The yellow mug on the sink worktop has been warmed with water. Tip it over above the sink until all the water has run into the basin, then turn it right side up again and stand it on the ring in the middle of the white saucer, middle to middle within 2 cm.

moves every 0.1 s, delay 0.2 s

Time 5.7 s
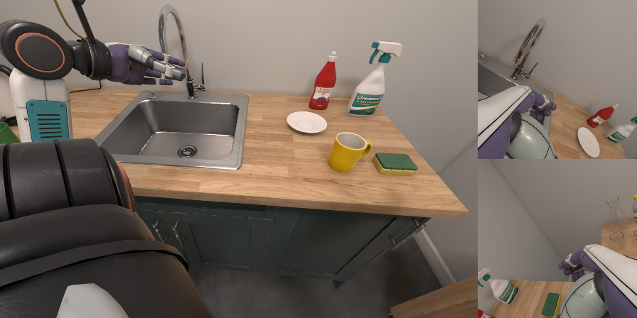C544 R588524292494542590598518499093t515490622i521603619m504605623r487605619l472601598e611530189 L466535358594533512519480404093t515510622i521397619m504395623r487394619l472399598e411588292

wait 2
L502500501
L507500503500501499500
L511500505500502499500
L515500506499503499500e506500510
L520500507499504498500e509501513
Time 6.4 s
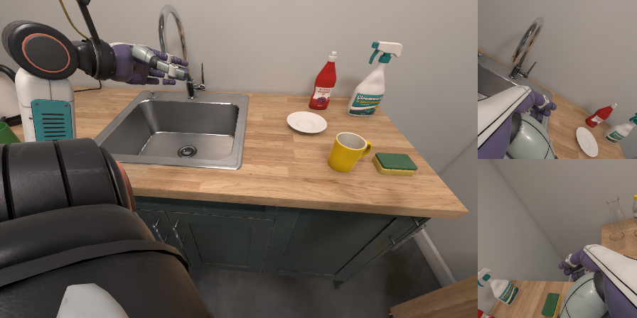C544 R588524292494542590598518499093t515490622i521603619m504605623r487605619l472601598e611530189 L469535359594533510517480404093t515510622i521397619m504395623r487394619l472399598e411588294

L525501508500504498500e511500515
L529501509500504499500e510499516
L532500509499505499500e510498518
L536500508499506499500e512497520
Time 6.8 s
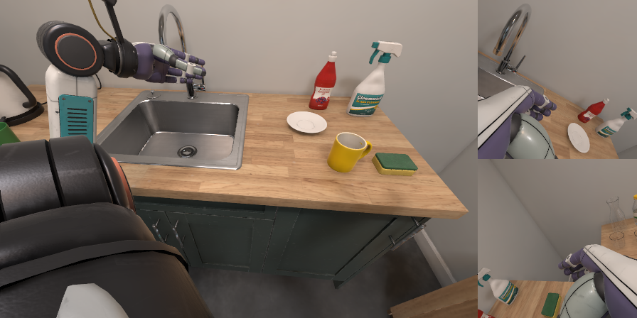C544 R588524292494542590598518499093t515490622i521603619m504605623r487605619l472601598e611530189 L480536362595531504511479403093t515510622i521397619m504395623r487394619l472399598e416588300

L540501508500506499500e514497520
L543501506500506500500e514496521
L545501504500506500500e515494522
L547502502501506501500e515493522
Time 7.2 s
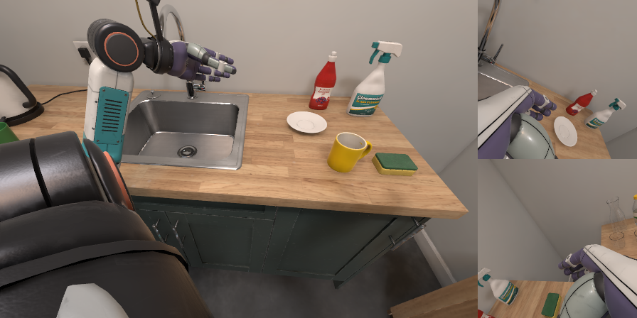C544 R588524292494542590598518499093t515490622i521603619m504605623r487605619l472601598e611530189 L498536365595530494501478403093t515510622i521397619m504395623r487394619l472398598e422586309

L549503501501506502500e515491522
L549505499502506503500e515489521
L547506496503506503500
L546508494503506504500
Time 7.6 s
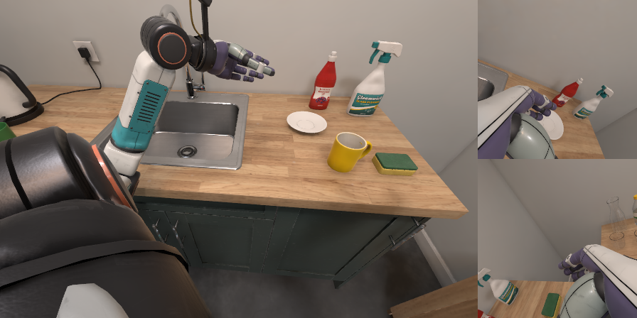C544 R588524292494542590598518499093t515490622i521603619m504605623r487605619l472601598e611530189 L522539364593534485491480402093t515510622i521397619m504395623r487394619l472398598e428582319

L544509493503505505500e513486520
L541511493504504505500e511485519
L538514492504504505500e510485517
L534516492504504506500e509485515
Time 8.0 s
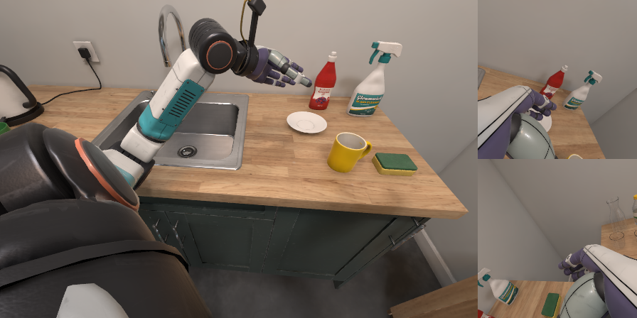C544 R588524292494542590598518499093t515490622i521603619m504605623r487605619l472601598e611530189 L541543361589542479485484402093t515510622i521397619m504395623r487394619l472398598e434576328

L530517493505504506500e508484513
L525518493505503506500e506485512
L521519494505502506500e505485511
L518519496505502506500e504485510
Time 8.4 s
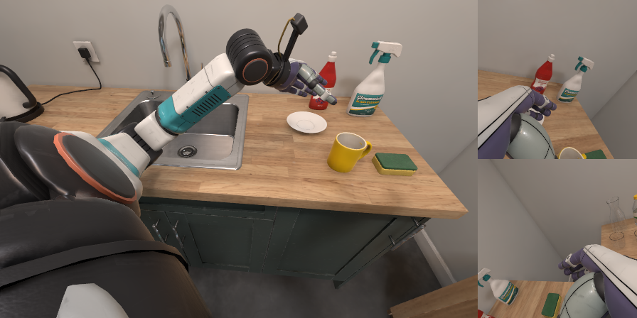C544 R588524292494542590598518499093t515490622i521603619m504605623r487605619l472601598e611530189 L552551358584550478481489402093t515510622i521397619m504395623r487394619l472398598e438569334

L514519497505502506500e503486509
L510519498505502505500e502488507
L508518499504501505500e501489506
L505516500504501505500e501489505
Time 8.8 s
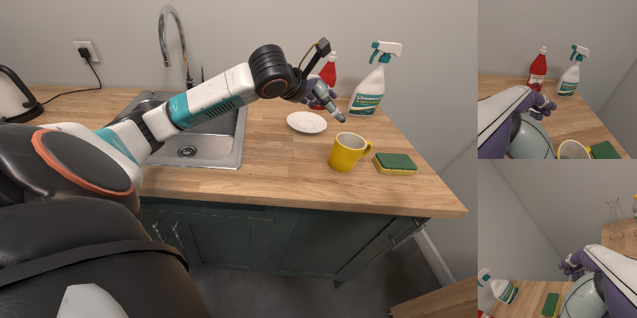C544 R588524292494542590598518499093t515490622i521603619m504605623r487605619l472601598e611530189 L559560357578559480479495402093t515510622i521397619m504395623r487394619l472398598e440563338

L503514501503501504500e500491504
L502512501503501503500e500492503
L502509500502501502500e500493503
L501506500502500502500e500496502
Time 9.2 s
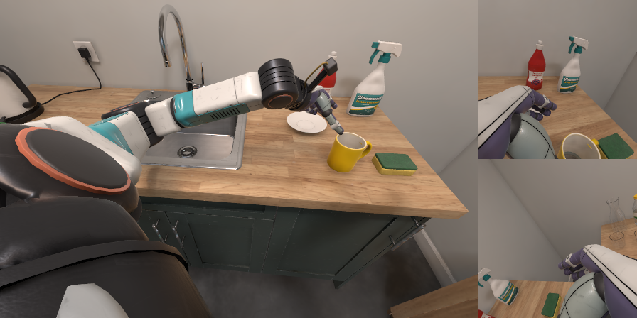C544 R588524292494542590598518499093t515490622i521603619m504605623r487605619l472601598e611530189 L561567357574565482478499403093t515510622i521397619m504395623r487394619l472399598e440559339

L500504500e500498501
hold
L499501500
hold
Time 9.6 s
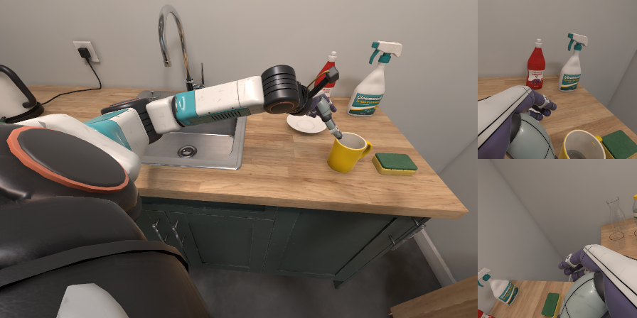C544 R588524292494542590598518499093t515490622i521603619m504605623r487605619l472601598e611530189 L561569357573566483478500403093t515510622i521397619m504395623r487394619l472398598e440558340

hold
L500499500
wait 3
L500499499
hold
hold
L499499500
L500500500
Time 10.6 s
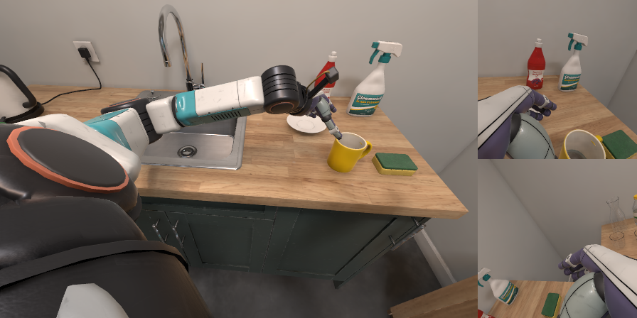C544 R588524292494542590598518499093t515490622i521603619m504605623r487605619l472601598e611530189 L561569357573566483478500402093t515510622i521397619m504395623r487394619l472398598e440558340

L503505499
L507511499
L511519499
L516526498
L519530497
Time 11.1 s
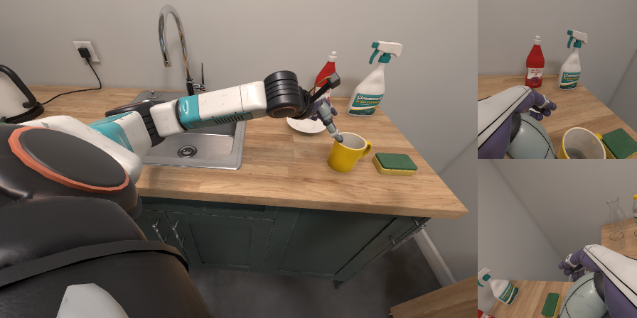C544 R588524292494542590598518499093t515490622i521603619m504605623r487605619l472601598e611530189 L565576357573566483478500403093t515510622i521397619m504395623r487394619l472398598e443561339

L521530497
L519525497
L516519496
R499499499 L513513497
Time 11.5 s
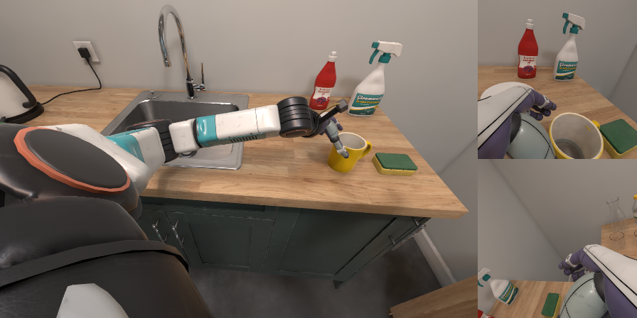C544 R588524292494542590598518499093t515490622i521603619m504605623r487605619l472601598e611530189 L573587356573566483478500403093t515510622i521397619m504395623r487394619l472398598e451570336

L510509498500500501500
L505504499
L501501499
hold
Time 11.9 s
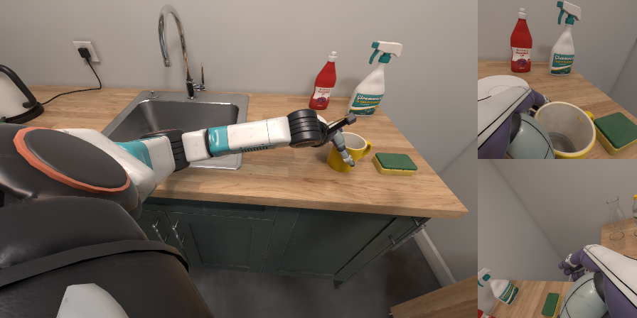C544 R587524291494542590598518499093t515490622i521603619m504605623r487605619l472601598e611530189 L577591355572567483478500403093t515510622i521397619m504395623r487394619l472398598e455574335

hold
Lt500498500i500501501m500502500r500502500l500501501
Lt500495500i500504501m500505500r500505500l500503502
Lm500505500r500505500
Lt500495500i500503501m500505500r500505500l500503502
Lt500496500m500505500r500505500l500504502
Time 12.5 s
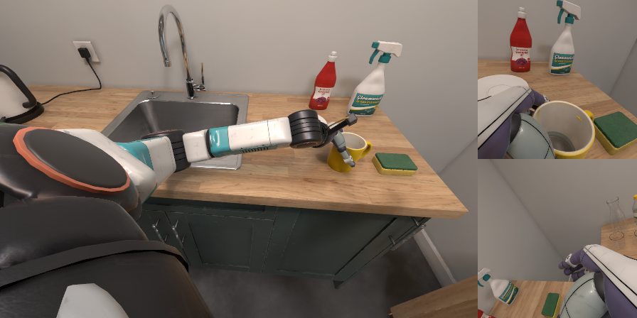C544 R587524291494542590598518499093t515490622i521603619m504605623r487605619l472601598e611530189 L577591355572567483478500403091t515506622i521400620m504399623r488399620l472401600e455574335

Lt500495500m500505500r500505500
Lt500495500i500498499m500505500r500504500l500503502
Lt500495500m500505500r500504500l501503501
Lt500501500m500505500r500504500l501503501
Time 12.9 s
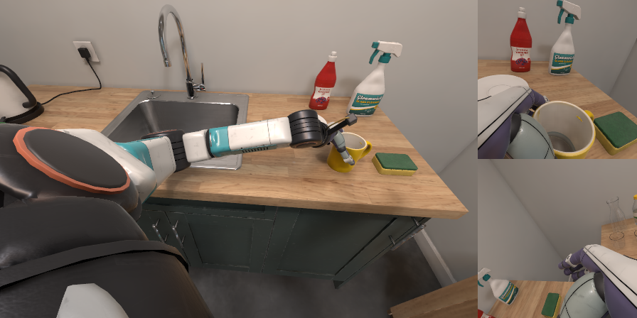C544 R587524291494542590598518499093t515490622i521603619m504605623r487605619l472601598e611530189 L577591355572567483478500403084t515501622i521400620m504405623r488405620l472405602e455574335

Lm500505500r500504500
Lm500505500r500504500l500499500
Lm500505500r500504500l500499500
Lt500493501i500503501m500501500r500499500l500501500
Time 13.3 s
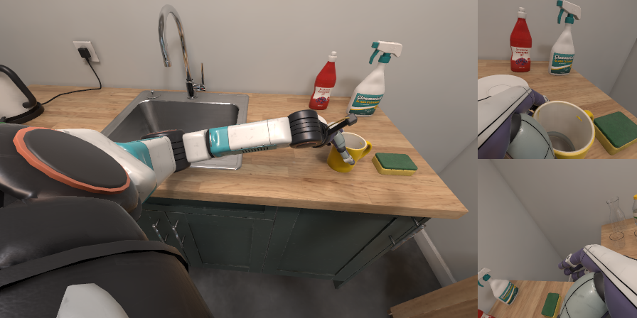C544 R587524291494542590598518499093t515490622i521603619m504605623r487605619l472601598e611530189 L577591355572567483478500403082t515502622i521398620m504411623r488410620l472408603e455574335

Lt501477500i500511503m500505500r500498500l500502501
Lt502463496i499518503m500510499
Lt502459494i499518503m500513499
L500499500t502458492i500516502m500516498l500501500
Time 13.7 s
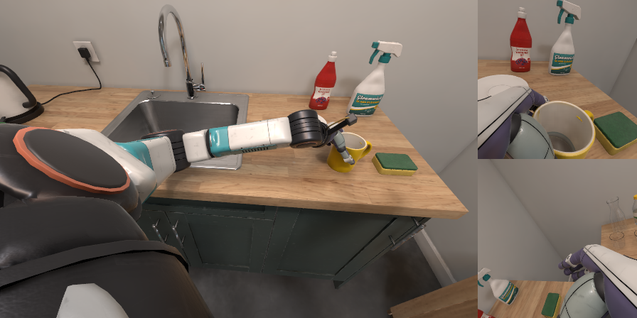C544 R587524291494542590598518499093t515490622i521603619m504605623r487605619l472601598e611530189 L577591355572567483477500403077t516499622i521403621m504411623r488410620l472408603e455574335

L499493501t502456491i500517502m500519497r500504500l500504501e499495503
L497486501r500505500l500505502e498491505
L491477503t503456490i500516502e492488507
L482472506e484484508
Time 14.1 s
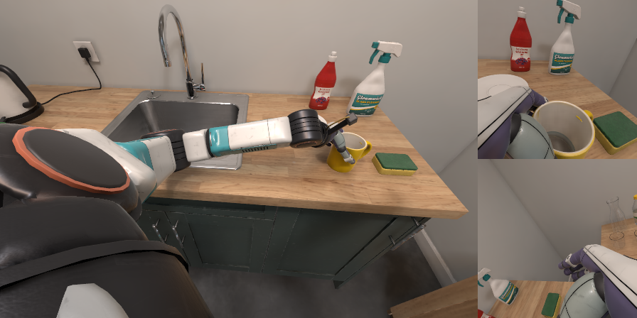C544 R587524291494542590598518499093t515490622i521603619m504605623r487605619l472601598e611530189 L576589355572567483478499403073t514498623i521407622m504412623r488412620l472412604e455572336

L470474511501499500500t505456490r500505500e472478507
L461479515500498500500e462474504
L455485516500497499500e456471501
L453490517500497499500e453467498
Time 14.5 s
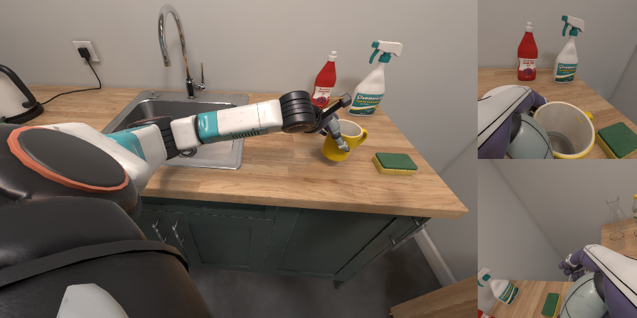C544 R587524291493542590598518499093t515490622i521603619m504605623r487605619l472601598e611530189 L564579360573567485479500402074t514498623i521406622m504413623r487414620l472414605e443563338

L452494517500496500500e454461495
L452496518500496500500e457452493
L452497517500496500500e462442492
L452497517500496500500
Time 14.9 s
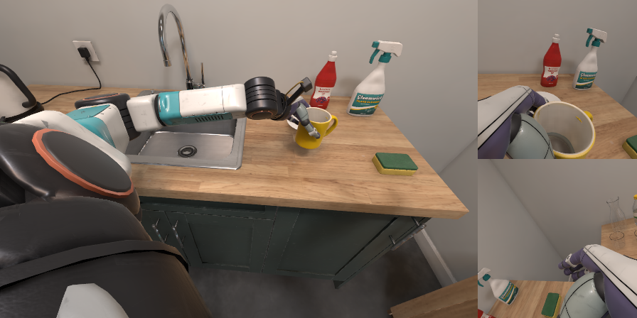C544 R588524291493542590598518499093t515490622i521603619m504605623r487605619l472601598e611530189 L544576368574566489485500401074t515498623i521406622m503413623r487414620l472414605e423546337

L453498517500496501500
L453498517500496501500
L452498517500496500500
L451498518500495500500
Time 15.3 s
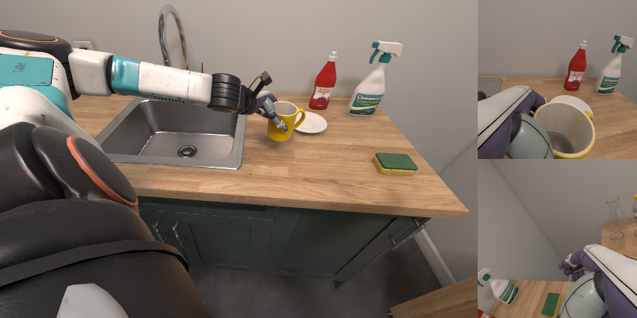C544 R588524291493542590598518499093t515490622i521603619m504605623r487605619l472601598e611530189 L523576376574567494491500400074t515498623i521406622m503413623r487414620l472414605e412515332

L451499518500495500500
L451499517500496500500e481492479
L452499517500496501500e478501478
L452499517500495501500
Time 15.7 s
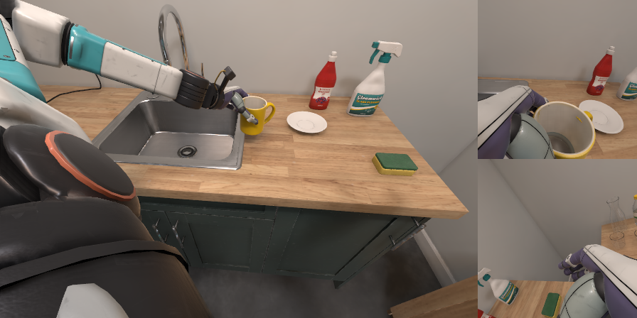C544 R587524291493542590598518499093t515490622i521603619m504605623r487605619l472601598e611530189 L502576385575566498498500400074t515498623i521406622m503413623r487414620l472414605e405506323

L453499517500496500500
L455499517500497500500i500515502
L460499515500497500500
L466499512
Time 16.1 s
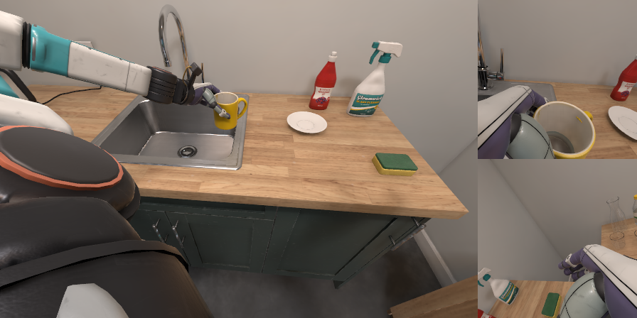C544 R588524291493542590598518499093t515490622i521603619m504605623r487605619l472601598e611530189 L484576392575567502503500400074t515498623i521406622m503413623r487414620l472414605e398506315

L475498508
L483498506
L492499503
hold
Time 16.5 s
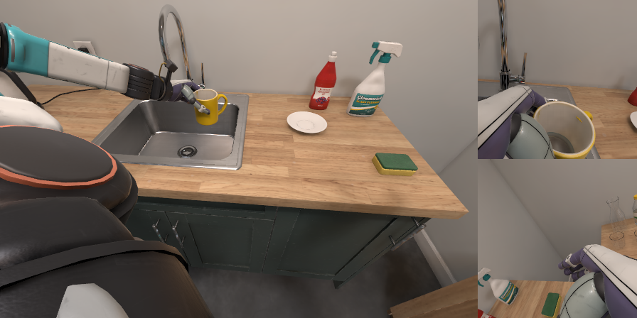C544 R588524291494542590598518499093t515490622i521603619m504605623r487605619l472601598e611530189 L470576398574567504505500400074t515498623i521406622m503413623r487414620l472414605e395505312

L500499499500499500500
hold
L500498499
L500498499501501501500
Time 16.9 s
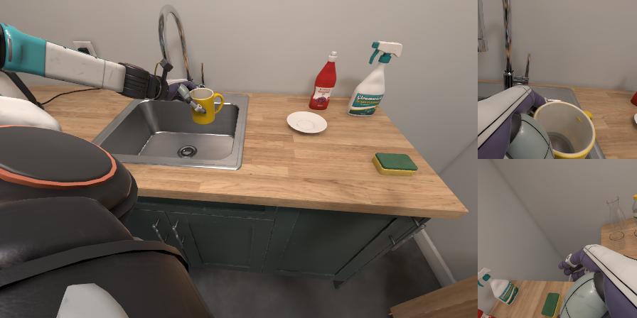C544 R588524291494542590598518499093t515490622i521603619m504605623r487605619l472601598e611530189 L469576398574567504506500400074t515498623i521406622m503413623r487414620l472414605e395505312

L500498499503503503500
L500498500506505505500
L500497500509507507500
L501498499511508509500
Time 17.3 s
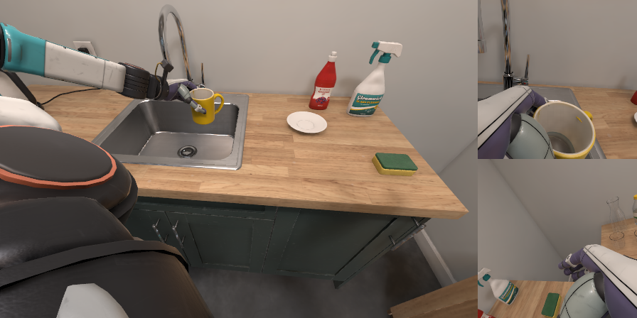C544 R588524291494542590598518499093t515490622i521603619m504605623r487605619l472601598e611530189 L469576398572569504503504400074t515498623i521406622m503413623r487414620l472414605e395506312

L501498498513509510500
L501498498513509510500
L501497499513509509500
L500498499512509510500t502456490i500514502m501517498r500504500
